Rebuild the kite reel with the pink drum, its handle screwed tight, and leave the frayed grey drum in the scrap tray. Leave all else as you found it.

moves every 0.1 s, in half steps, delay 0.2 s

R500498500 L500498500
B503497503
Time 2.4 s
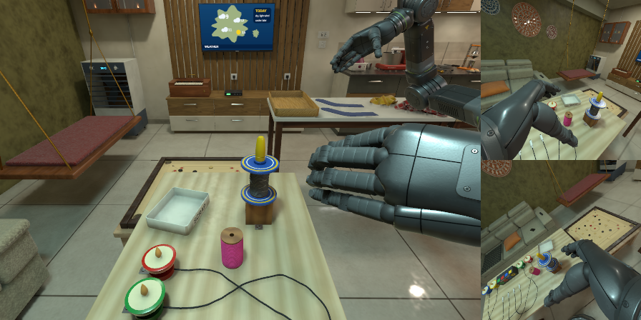C528 R577517432454556431430526567096t515488623i521606624m504606625r487607622l472604602e659548468 L536533307501564577593527477096t515512623i521394624m504394625r487393622l472396602e576576227

B511491509
B521481518
B532472527
B540465534
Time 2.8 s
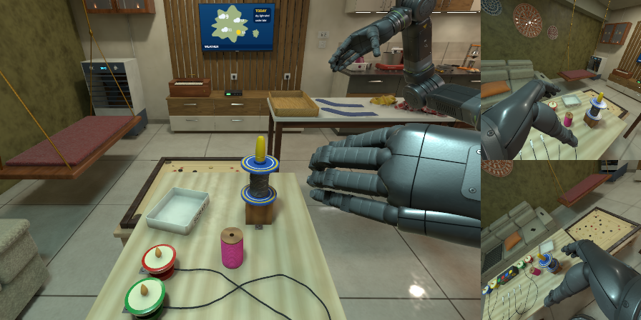C528 R573516433456556430429525565096t515488623i521606624m504606625r487607622l472604602e654548473 L535533307499564577594527479096t515512623i521394624m504394625r487393622l472396602e576576230

B546461538
B549459540
B548460540
B545462538
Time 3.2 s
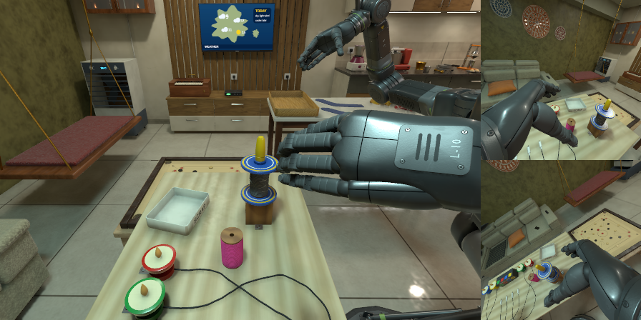C528 R550518448464556425422526557096t515488623i521606624m504606625r487607622l472604602e627548493 L526533318491564576596527489096t515512623i521394624m504394625r487393622l472396602e576576243

B538467533
B530474526
B520482517
B510491508
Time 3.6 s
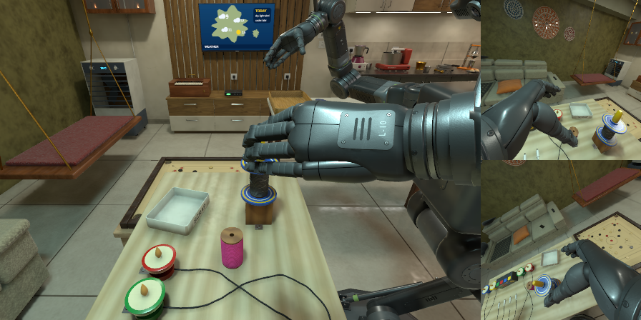C528 R529518457471556422417526549096t515488623i521606624m504606625r487607622l472604602e601548509 L517533325484565575596526498096t515512623i521394624m504394625r487393622l472396602e575576255

hold
hold
hold
hold
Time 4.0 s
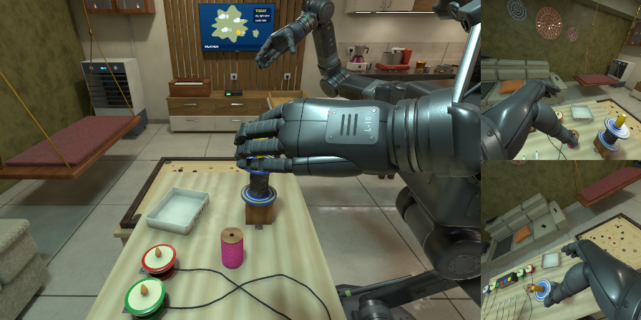C528 R527517456472556422416526548096t515488623i521606624m504606625r487607622l472604602e597548511 L517533325482564575596527500096t515512623i521394624m504394625r487393622l472396602e574577257

hold
hold
hold
hold
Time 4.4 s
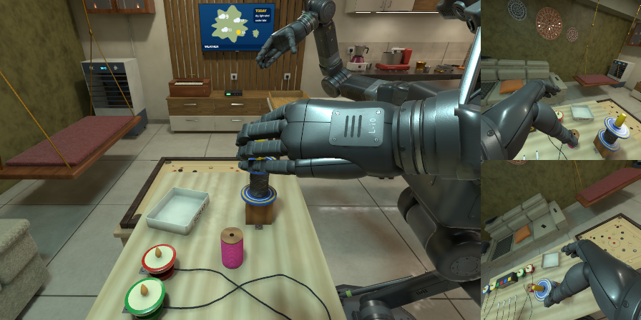C528 R526517457472556422416526548096t515488623i521606624m504606625r487607622l472604602e597548511 L516533325482564575596527500096t515512623i521394624m504394625r487393622l472396602e574576257

hold
hold
Ri501500500m501500500r500484501l500495502
Ri502500500r500456492l502471507
Ri502500500m502500500r502438465l506442491
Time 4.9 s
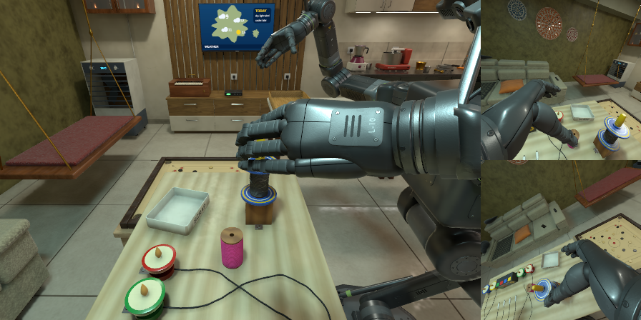C528 R526517457472556422416526548096t515488623i521606624m504606625r487607622l472604602e597548511 L516533325482564575596527500096t515512623i521394624m504394625r487393622l472396602e574576257

Rr503453448l507442463
Rr502479458l505468455
Rl501493470
Rl500501487
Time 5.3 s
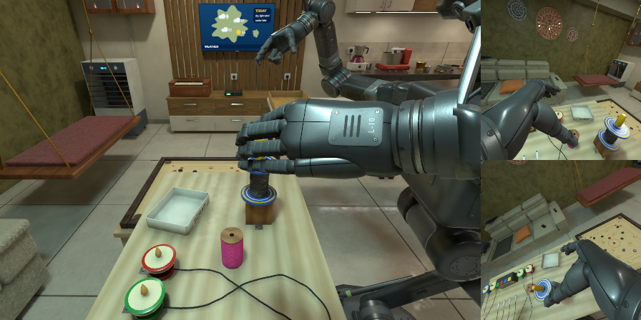C528 R526517457472556422416526548096t515488623i523606624m506606625r490540580l479539582e597548511 L516533325482564575596527500096t515512623i521394624m504394625r487393622l472396602e574576257

Rr500500498
Rr500500498l500501497 Li499500500m500504500
Rr500500498l500500499 Li498500500m500524497r500516501l500505502
Rr500500498 Li496500500m501550480r500543492l502529507
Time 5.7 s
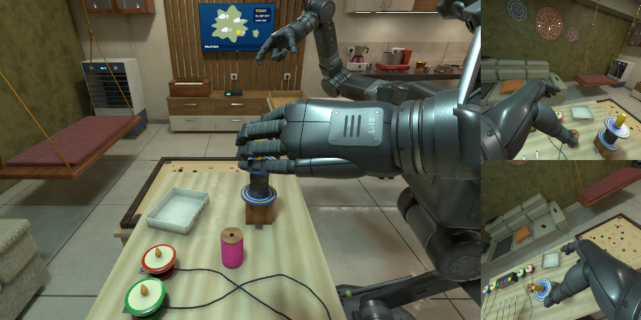C528 R526517457472556422416526548096t515488623i523606624m506606625r490539569l479539561e597548511 L516533325482564575596527500096t515512623i521394624m504394625r487393622l472396602e574576257

Li495500500m502554456r502562465l506558491
Rr500501499 Lm502534457r503548448l507558463
Lm501512474r502522458l505532455
Ll501507470
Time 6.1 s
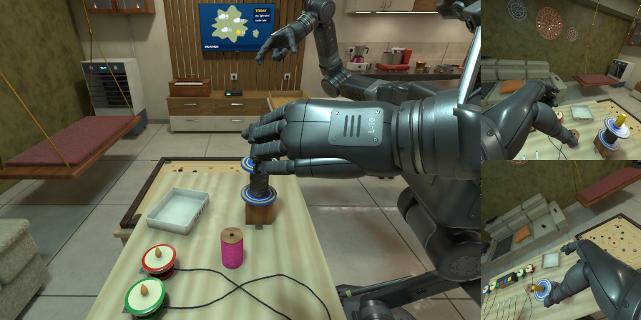C528 R526517457472556422416526548096t515488623i523606624m506606625r490539567l478539560e597548511 L516533325482564575596527500078t515512623i517394624m505444604r488439611l474429608e574576257

Lm500501495l500499487
Rt500502500i500495501m500498500 L501498503t500499500i500502500r500499496l500500494
R492494479503496497500t500507501i500490501m500493500 L508498521495502496500t500493501i500507501
R482488452509490495500t500512501i501486501m500488500 L519500546490502493500t500491501i500510500
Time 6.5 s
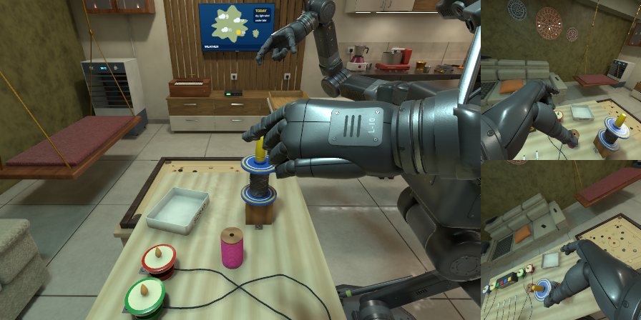C528 R526517457472556422416526548096t515488623i523605624m506606625r490540566l478539560e597548511 L516533325482564575596527500071t515512623i515397624m506456576r490461569l479461562e574576257

R472482421514484493500t500514501i501488500m500488500 L525510571483502488500t500492501i500501499
R466480401519480491500t500511500i500489500m500488500 L525524590481504485500t500493500e448444514
R467484384525476489500t500509500i500489500m500488500e405440433 L520542597483506484500t500497500i500499499
R469492383528478491500t500511500i500489500m500488500e423430432 L510558594490506484500t500488501i500513501m500500499r500500499
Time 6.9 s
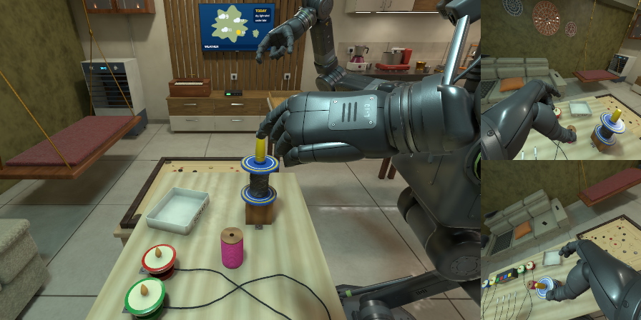C528 R523515446480562424414526543074t515502624i524589626m506593625r490540566l478539560e583542504 L520535335487571569598521497057t515503624i515405626m506456575r490460566l478461559e569566256

R478506387532480492500t500512500i500496500m500489500e443432437 L499574585504506486500t500499500i500502500
R486518395534482493500t500504500i500496500m500495500e456432441 L490580575520508489500i499500500
R492534406536484494500t500503500m500496500e470440449 L486590566529508489500i500496499
R493542418537486497500e474450451 L482590560528506491500i500499500m500500501
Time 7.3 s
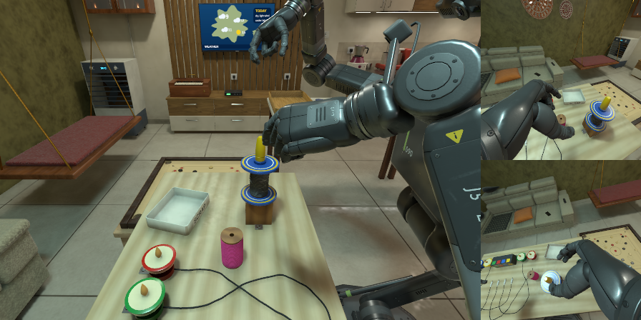C528 R518516424496577436410524535049t515515624i524579626m506579625r490540566l478539560e570529491 L521547353498574567599510492048t515496625i515410626m506456574r490460566l478461559e561572264

R495558432539490500500t501519497i499491499m500490498r500500498l501500498e474462451 L479596556526506490500
R496566446539492500500t500502500i500499500m500499500r500500499l501500500e478466455 L475596555526506492500
R496574461539494500500e482474461 L474598554523506493500
R495582472539496500500r500500501e480486462 L474600554523504493500
